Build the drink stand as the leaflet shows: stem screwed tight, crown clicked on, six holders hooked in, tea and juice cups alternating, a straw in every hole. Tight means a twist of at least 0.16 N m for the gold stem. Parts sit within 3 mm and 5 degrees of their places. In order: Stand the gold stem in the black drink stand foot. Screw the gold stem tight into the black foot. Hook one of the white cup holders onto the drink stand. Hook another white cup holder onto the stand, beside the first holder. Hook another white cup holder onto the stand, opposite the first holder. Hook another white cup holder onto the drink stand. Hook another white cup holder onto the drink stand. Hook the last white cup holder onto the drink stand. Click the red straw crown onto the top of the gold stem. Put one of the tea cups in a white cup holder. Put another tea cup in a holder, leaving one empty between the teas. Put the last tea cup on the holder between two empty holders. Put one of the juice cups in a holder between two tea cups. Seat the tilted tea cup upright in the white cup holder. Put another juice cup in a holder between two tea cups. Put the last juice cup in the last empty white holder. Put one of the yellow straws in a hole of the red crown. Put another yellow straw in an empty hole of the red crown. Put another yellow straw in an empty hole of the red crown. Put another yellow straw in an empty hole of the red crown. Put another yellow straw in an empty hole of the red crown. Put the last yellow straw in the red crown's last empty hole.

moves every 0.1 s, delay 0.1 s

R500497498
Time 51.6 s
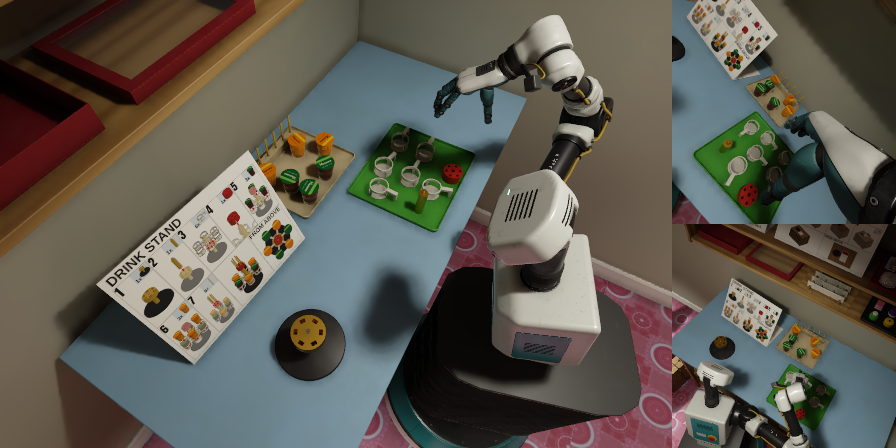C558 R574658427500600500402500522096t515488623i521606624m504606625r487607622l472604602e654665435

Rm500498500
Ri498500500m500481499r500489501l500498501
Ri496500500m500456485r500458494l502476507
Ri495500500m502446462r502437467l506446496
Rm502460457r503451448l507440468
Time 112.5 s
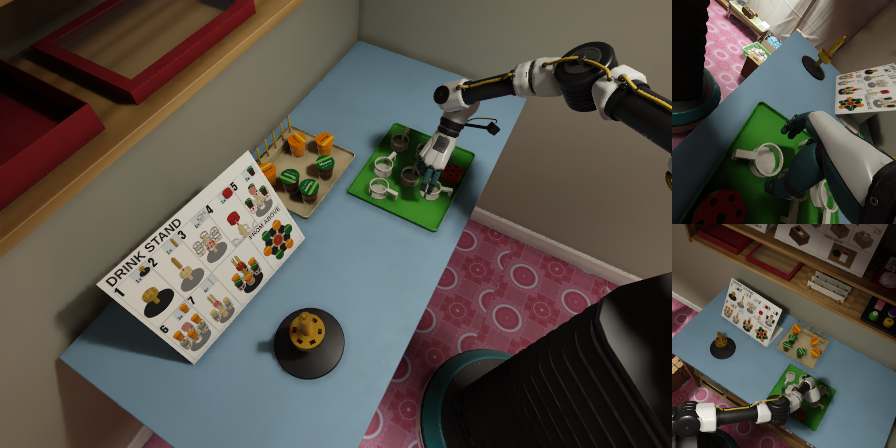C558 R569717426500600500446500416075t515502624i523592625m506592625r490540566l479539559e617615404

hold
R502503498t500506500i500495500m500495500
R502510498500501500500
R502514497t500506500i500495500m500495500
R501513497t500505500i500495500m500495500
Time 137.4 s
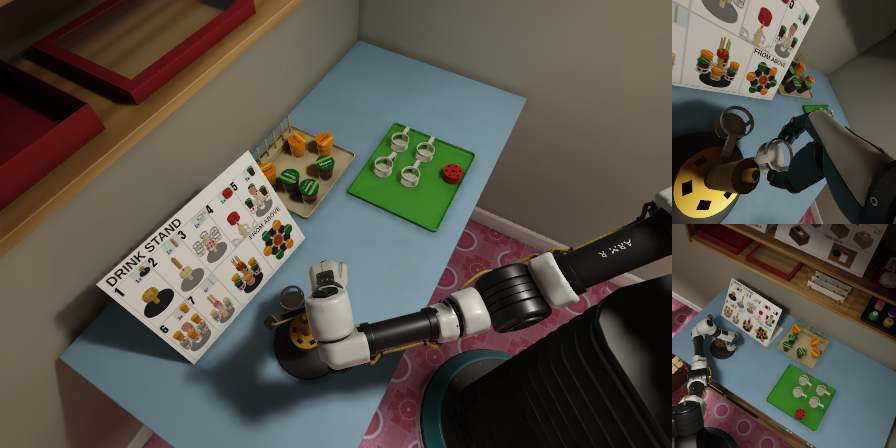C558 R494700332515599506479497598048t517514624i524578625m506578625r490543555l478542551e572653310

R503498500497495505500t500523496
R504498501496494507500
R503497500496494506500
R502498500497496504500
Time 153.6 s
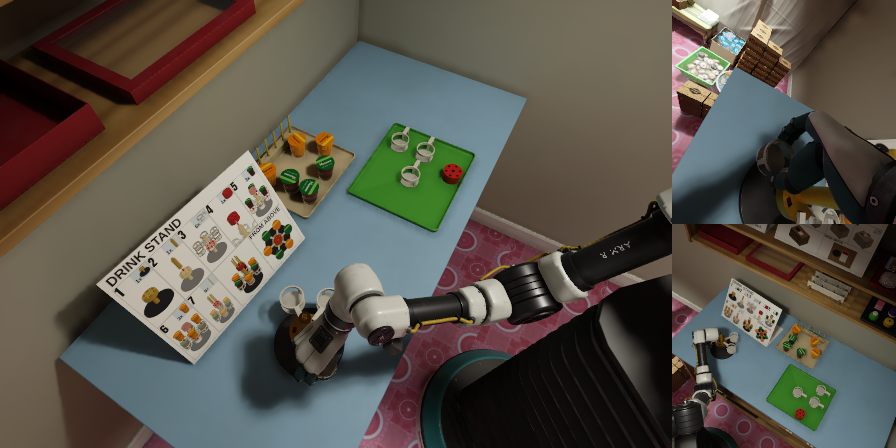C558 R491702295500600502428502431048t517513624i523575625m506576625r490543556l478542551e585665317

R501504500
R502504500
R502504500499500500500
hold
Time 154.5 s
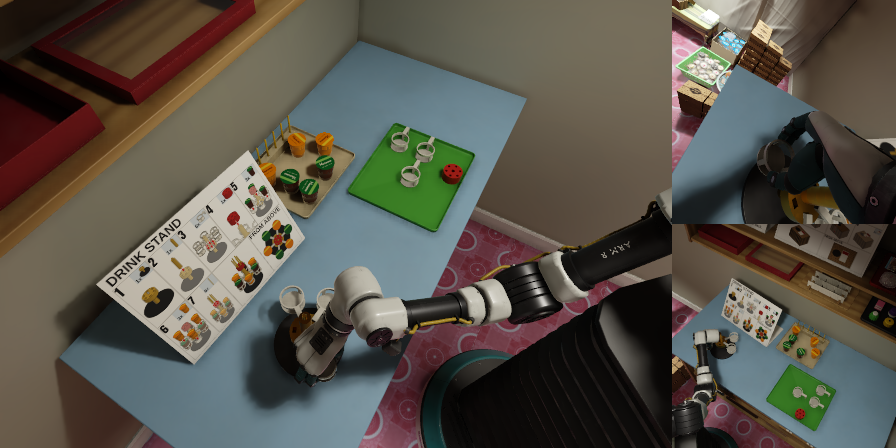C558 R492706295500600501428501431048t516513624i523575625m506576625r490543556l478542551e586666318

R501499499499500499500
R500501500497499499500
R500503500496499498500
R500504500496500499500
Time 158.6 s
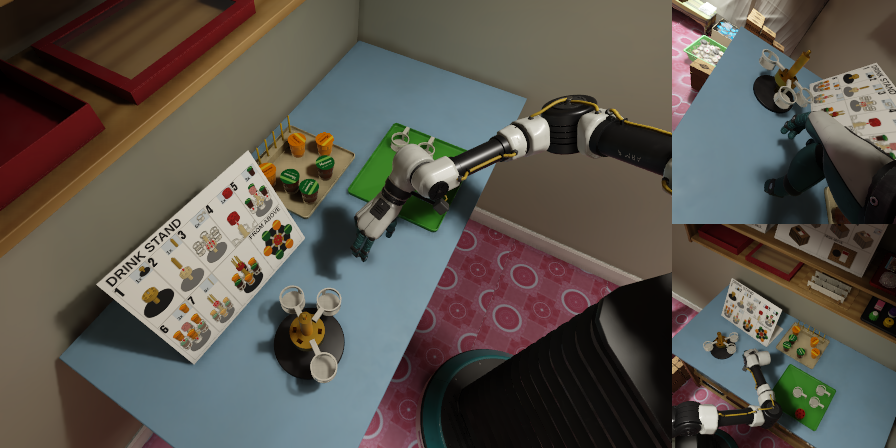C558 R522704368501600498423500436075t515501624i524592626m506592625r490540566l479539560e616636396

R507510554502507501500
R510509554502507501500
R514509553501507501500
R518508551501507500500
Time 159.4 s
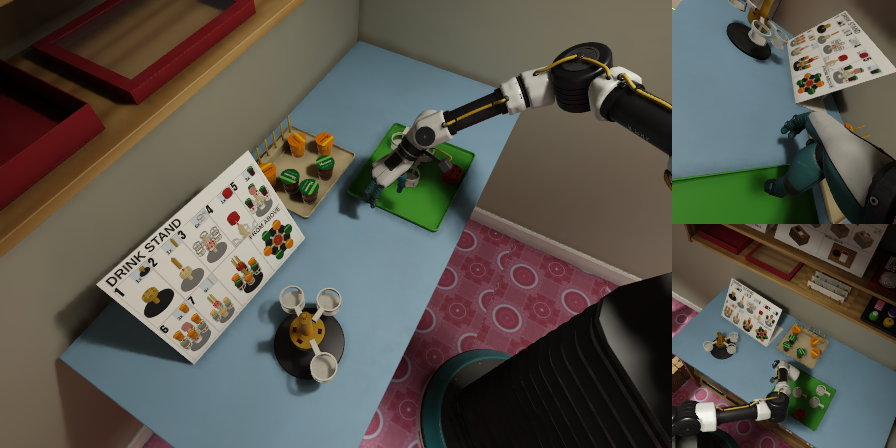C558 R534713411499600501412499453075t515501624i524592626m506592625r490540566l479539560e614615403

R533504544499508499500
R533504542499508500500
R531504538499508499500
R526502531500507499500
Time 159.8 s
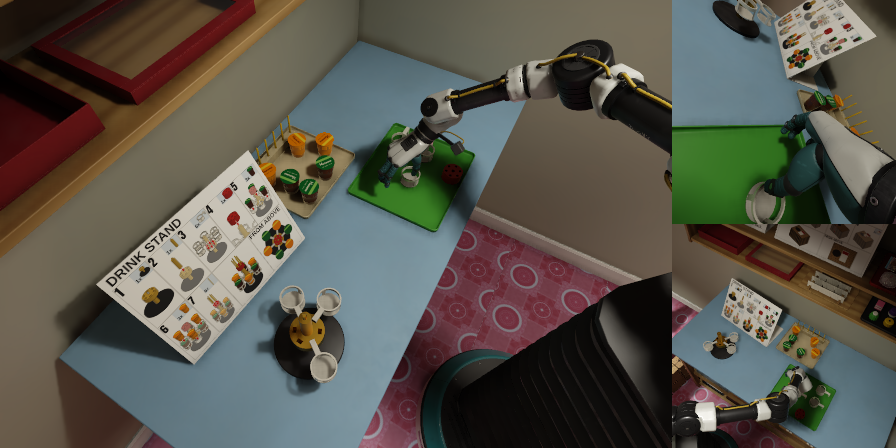C558 R546716429499600500407499463075t515501624i524592626m506592625r490540566l479539560e614614403

R521501524499505499500
R514499515500503500500
R509499508500502500500
R504498503
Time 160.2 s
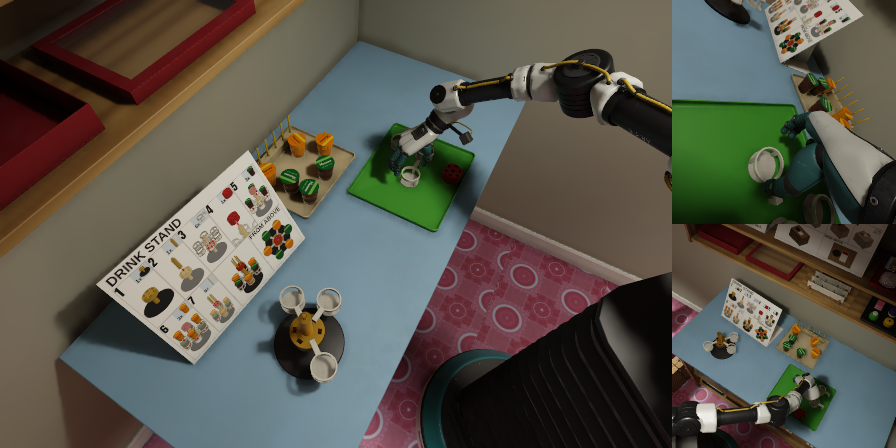C558 R553717439500600499405500470075t515501624i524592626m506592625r490540566l479539560e617618403

hold
R501497497
hold
hold
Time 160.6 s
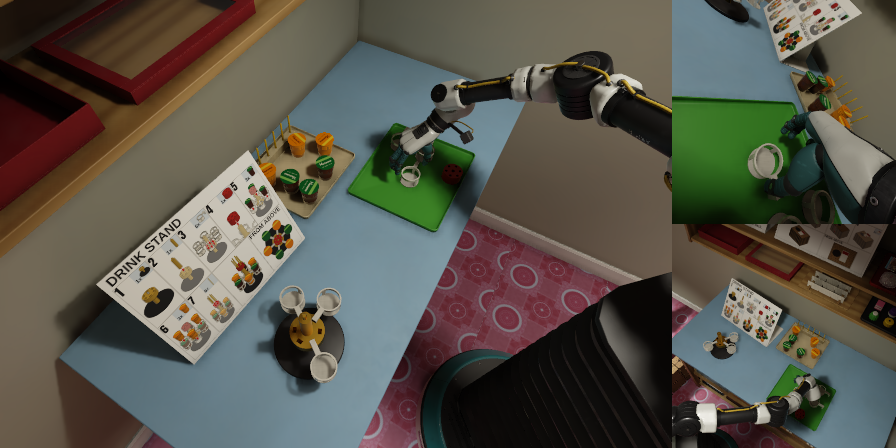C558 R554717439500600499405500470075t515501624i524592626m506592625r490540566l479539560e617619403

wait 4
R500496496
hold
hold
R501496497
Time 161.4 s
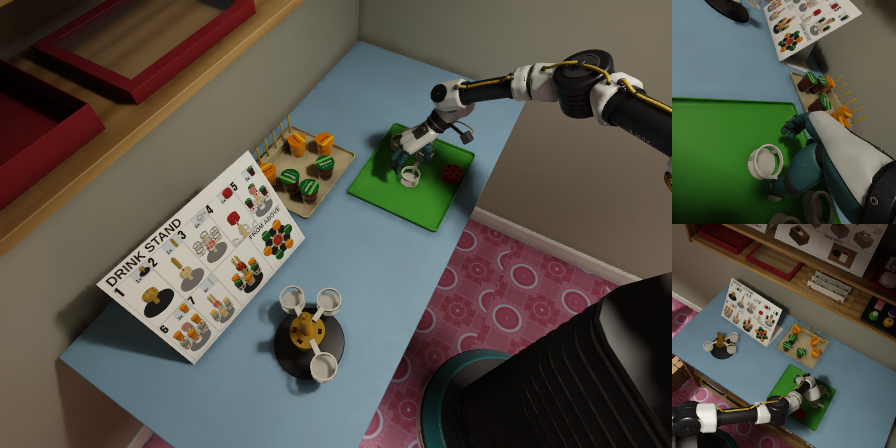C558 R554717439500600499405500470075t515501624i524592626m506592625r490540566l479539560e617618403

hold
hold
R502504497t500505500i500496500m500495500
R504510497501500500500
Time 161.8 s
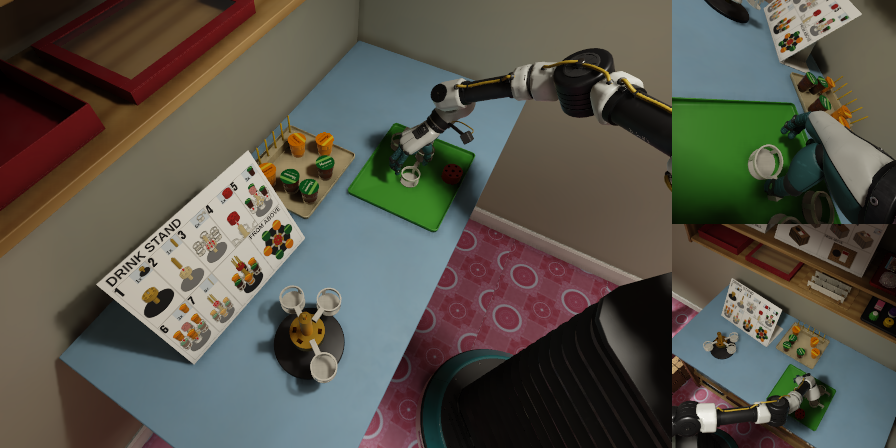C558 R554717439500600499405500470075t515501624i524592626m506592625r490540566l479539560e617618403

R504514497t500505500i500496500m500495500
R503512498t500505500i500496500m500495500
R502510497t500505500i500496500m500495500
R501506497t500504500i500496500m500495500
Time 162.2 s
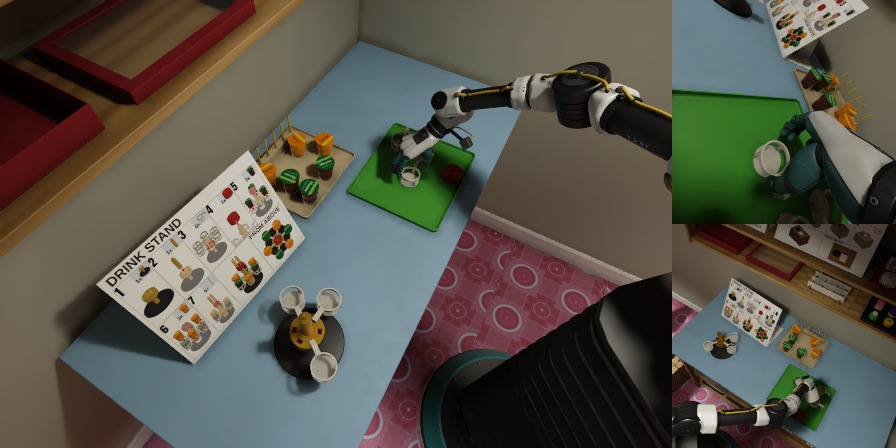C558 R555723439500600500405500470064t515507624i524587626m506585625r490540566l479539560e618624401

R500502497t500504500i500495500m500495500
Rt500504500i500495500m500495500
Rt500499500i500495500m501495500
Rt500499500i500495500m501500500
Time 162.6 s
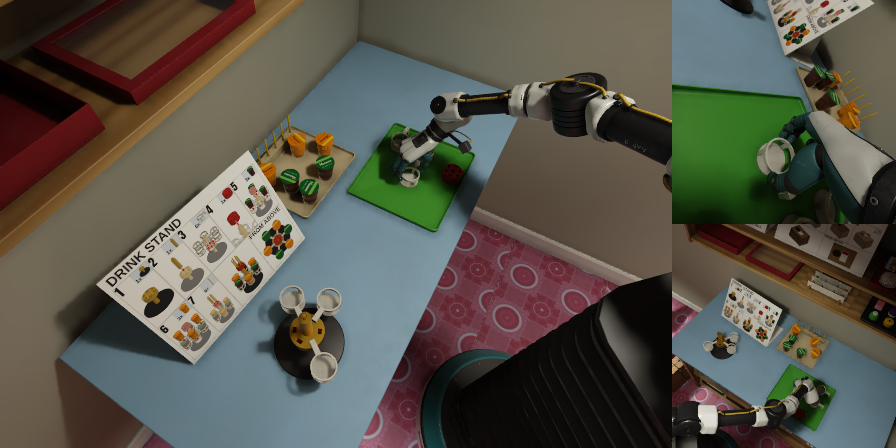C558 R555725439500600500405500470053t515511624i524580626m506579625r490540566l479539560e618628400

Ri500495500m500501500
Rt500502500i500499500m500499500
Rt501511499i500497499m500494499r500500499l500500499
Rt501519498i499493499m500491498r500500497l500500497
Rt501523497i499489498m499489497
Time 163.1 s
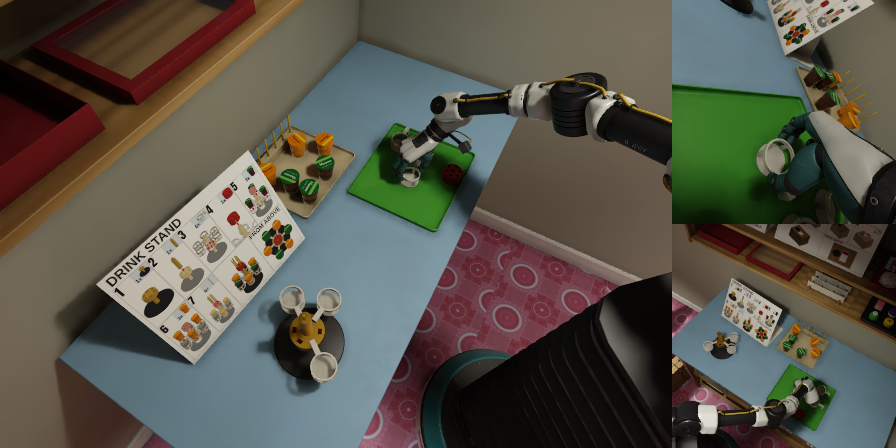C558 R555725439500600500405500470051t515511624i524578625m507578625r490540565l479539559e618628400

R501491498r500500497l501501497
R501481498t501522497i499488498m500487497r500500497
R494473494m500488497l501501498
R484470488500501500500t501523496r500500497l500500498
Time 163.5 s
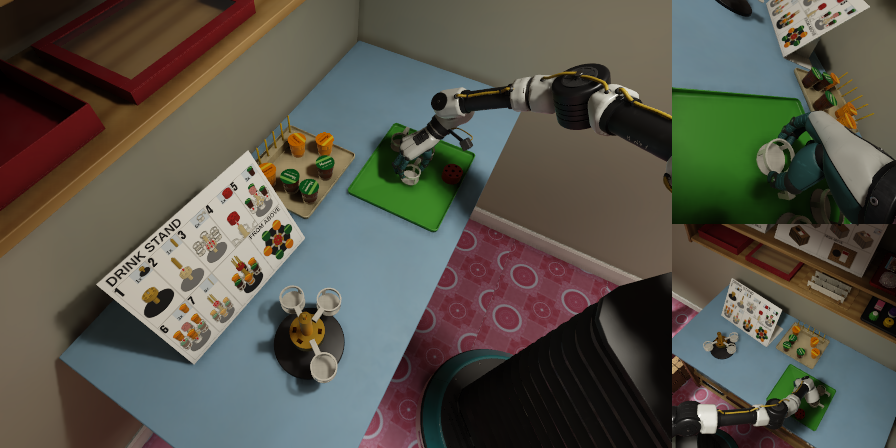C558 R555721439500600500405500470049t515513624i524576625m506577625r490540561l479540555e618624401

R472475480500503500500
R463484475500504499500r500501497l500500498
R459491470500504500500
R459493467500503500500
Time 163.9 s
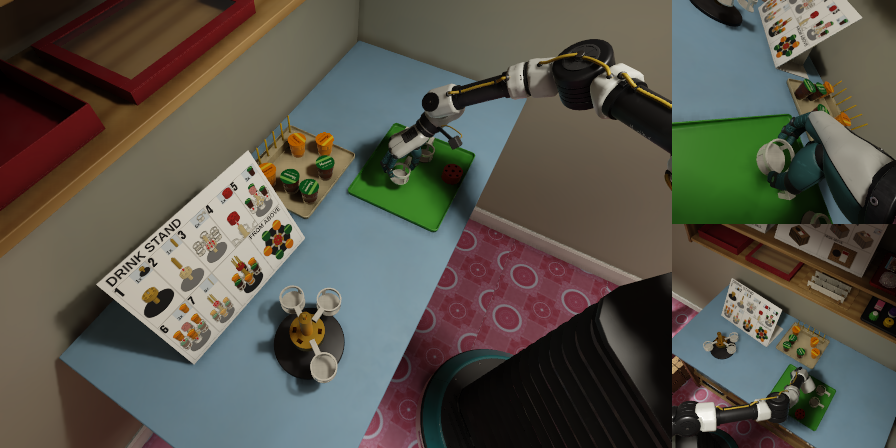C558 R543714432501600500404501474048t515513624i524576625m506577625r490541558l479540553e614613404

R464494464500503501500r500501498l500501498
R468494460500504501500
R472494457501504501500
R475493453501504500500r499501499l500501500
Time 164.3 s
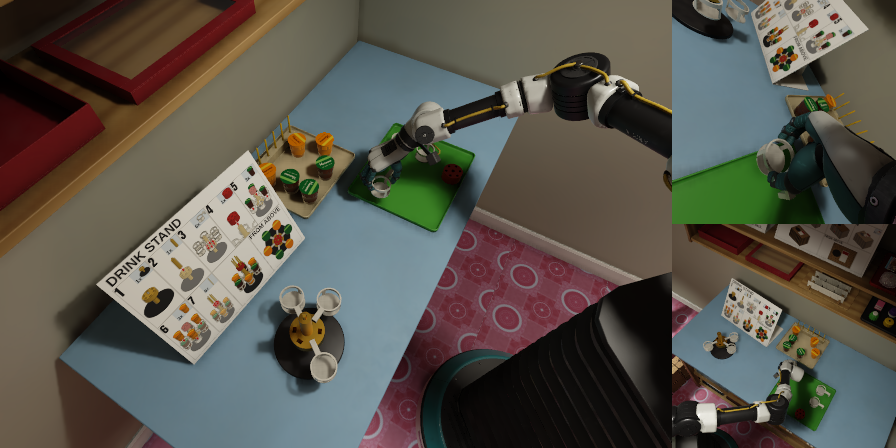C558 R528712417501600499403500478048t515513624i524576625m506577625r490542556l478541551e615619402

R478494451501504500500
R482494451500504501500
R485494454500504501500
R489495460500503501500
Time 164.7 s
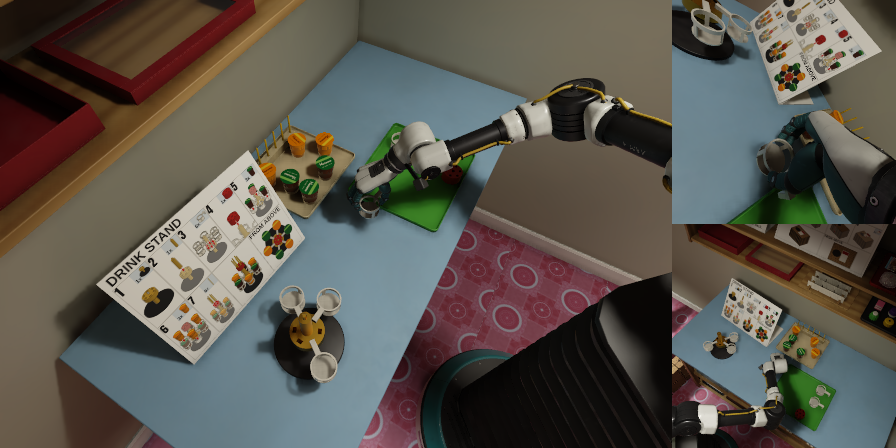C558 R520711399500600500402500483048t515513624i524576625m506577625r489542556l478542551e618630399

R492496470501502501500
R496498484
hold
hold
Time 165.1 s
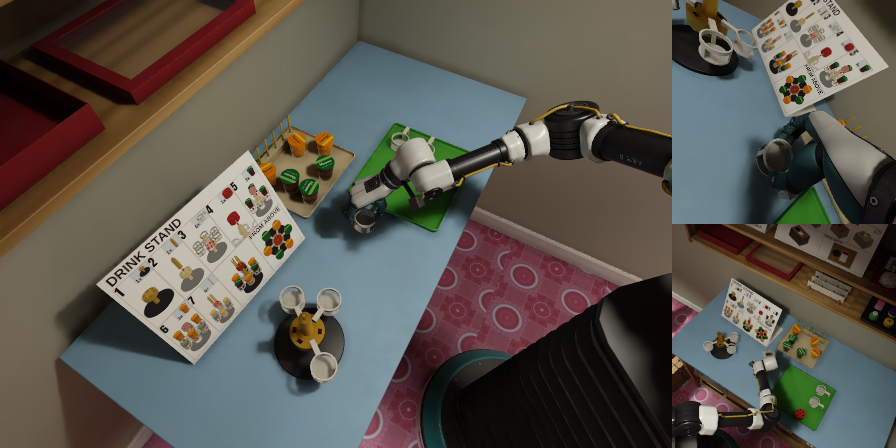C558 R517710389500600500401500485048t515513624i524576625m506577625r489542556l478542551e619639395

hold
hold
R501498499
B500500503
B500499515
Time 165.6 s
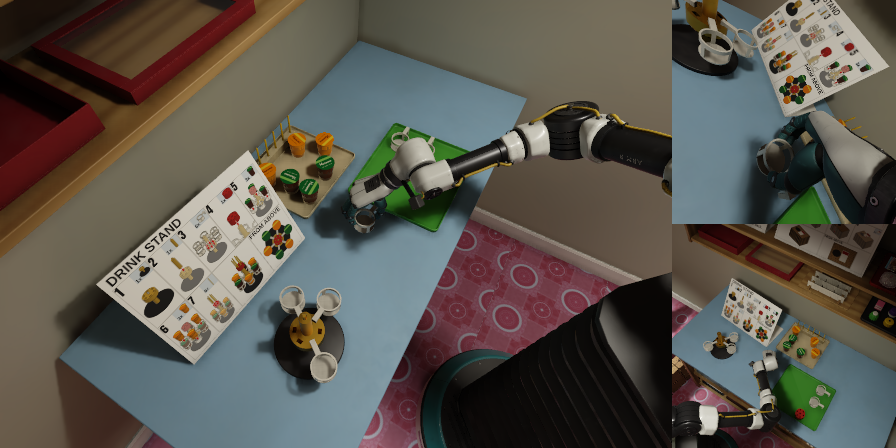C558 R517710389500600500401500485048t515513624i524576625m506577625r489542556l478542551e619639395

B500499533
B500498550
R499499499500501499500 B500498560
B500497563
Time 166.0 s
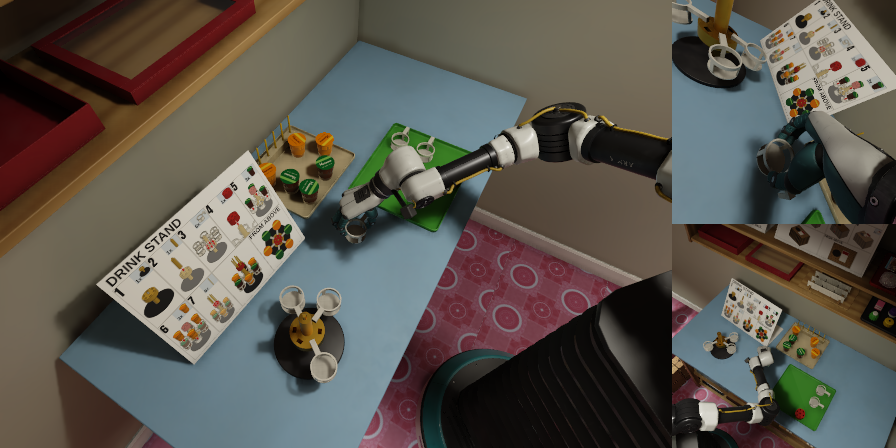C558 R509710378500600500403500477048t515513624i524576625m506577625r489542556l478542551e609639392

B500498558
B500498545
B500499526
hold
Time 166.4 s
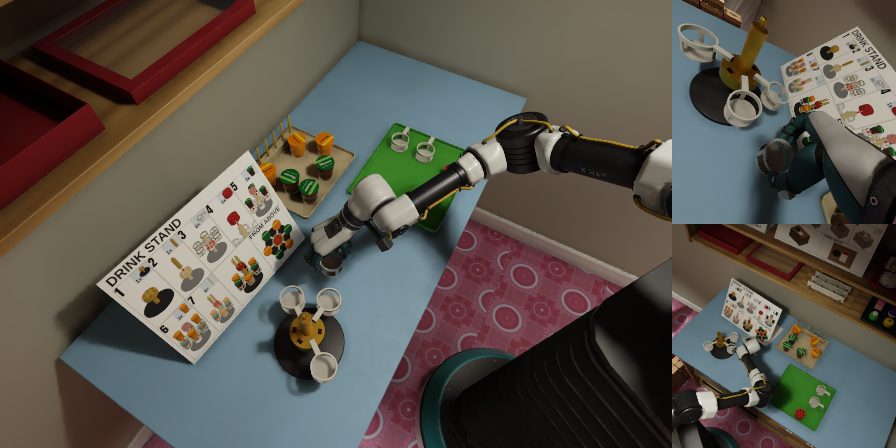C558 R494710356501600500407501462048t515513624i524576625m506577625r489542556l478542551e591639385

hold
hold
R501498499
hold
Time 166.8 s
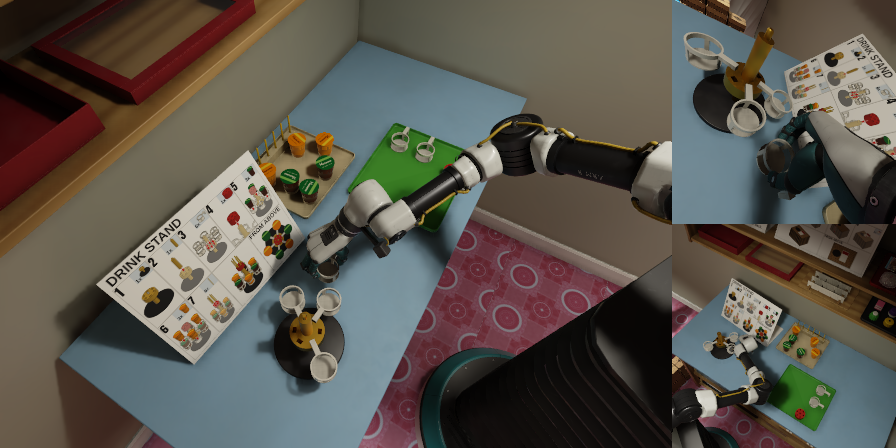C558 R493710353500600500408500461048t515513624i524576625m506577625r489542556l478542551e590639385

hold
R495490499
R489480499
R480470496500501500500
R475467491500502500500
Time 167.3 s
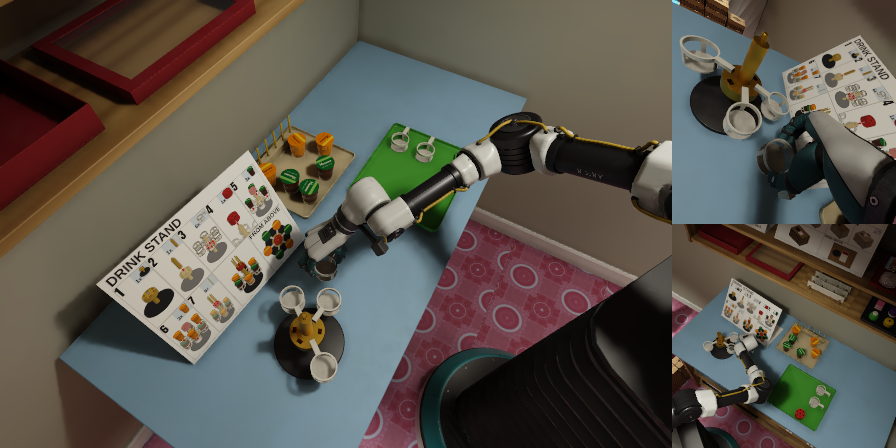C558 R491707353500600500408500461048t515513624i524576625m506577625r489542556l478542551e588638385

R470467483500502500500
R467471476500502500500
R466479467501503501500
R468487460501503501500
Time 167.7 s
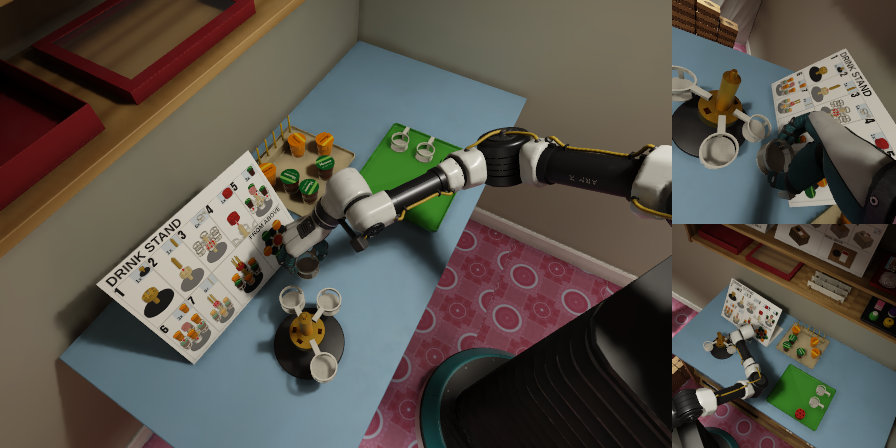C558 R480695348501600500407500463048t515513624i524576625m506577625r489542556l478542551e580643376

R471496454502503501500
R474501453502503501500
R478505450502504501500
R482505450502504501500
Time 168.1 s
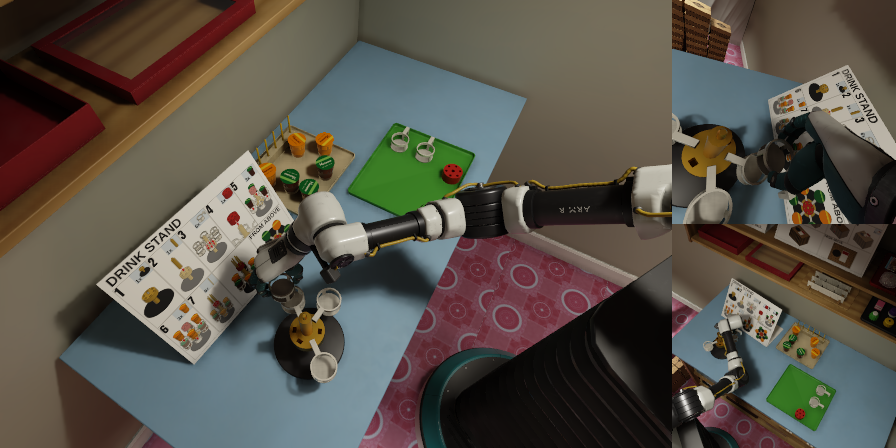C558 R467693331500600501406500467048t515513624i524576625m506577625r489542556l478542551e569654351

R489506449501504501500
R497506449500503501500
R510505453500503500500
R519504460499503500500
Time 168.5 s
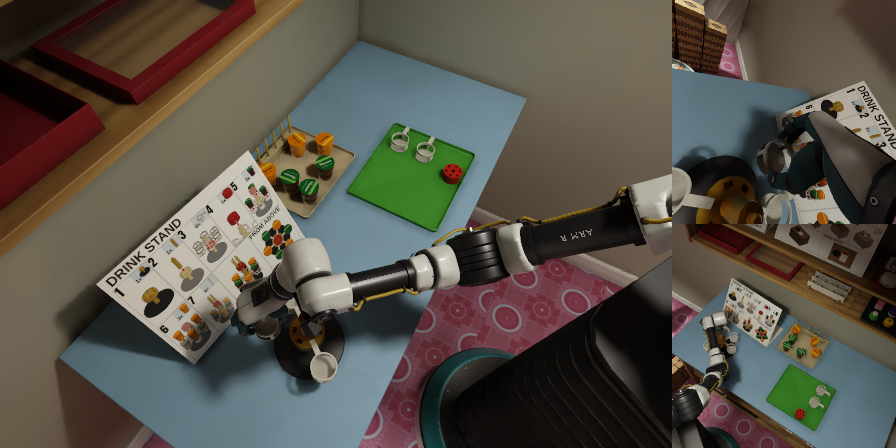C558 R462695311500600502404500472048t515513624i524576625m506577625r489542556l478542551e564656329

R522506469498503500500
R518508478
R512508488
R506507494
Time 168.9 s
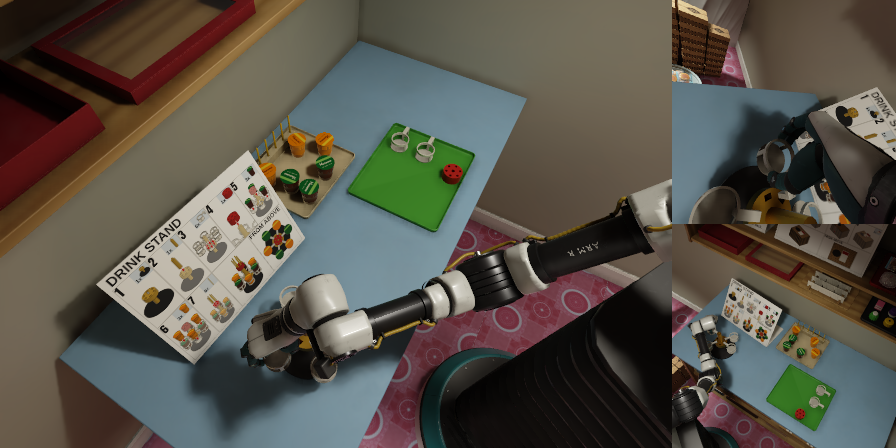C558 R468698298500600500403500475048t515513624i524576625m506577625r489542556l478542551e569662322

hold
R501501499
hold
hold
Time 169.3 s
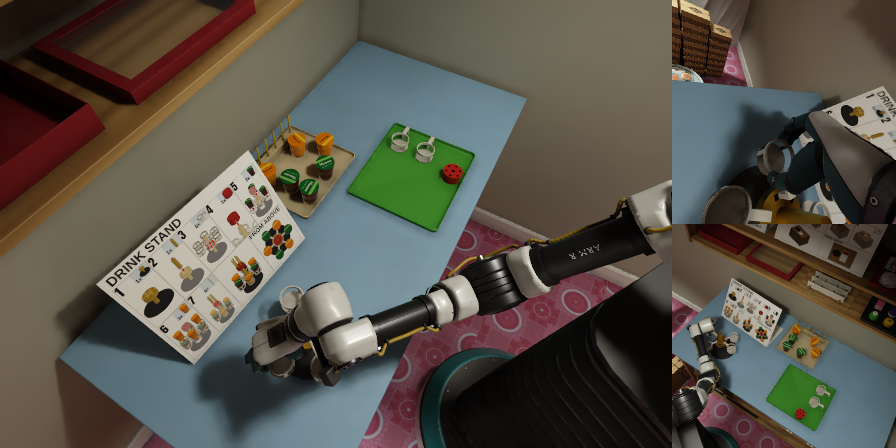C558 R470701296500600500403500475048t515513624i524576625m506577625r489542556l478542551e570663321

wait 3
R502499501
hold
hold
R501498500
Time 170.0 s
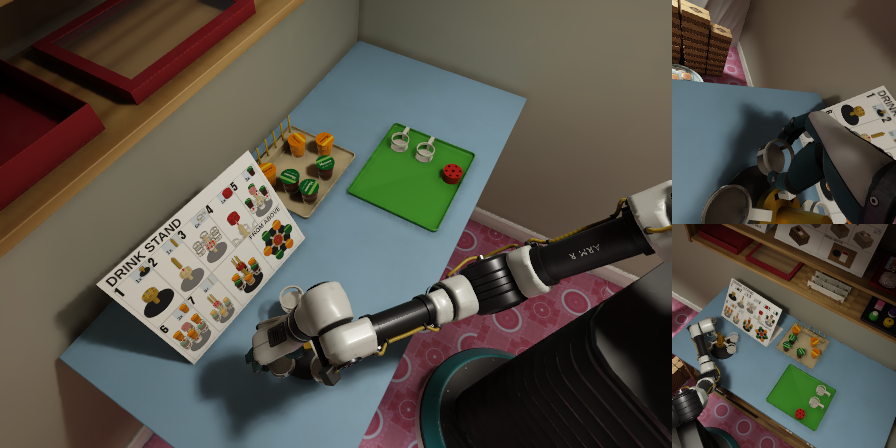C558 R470701297500600500403500475048t515513624i524576625m506577625r489542556l478542551e571663321

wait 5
R502499499501500499500
R503501499
R503503499501500499500
R502504499
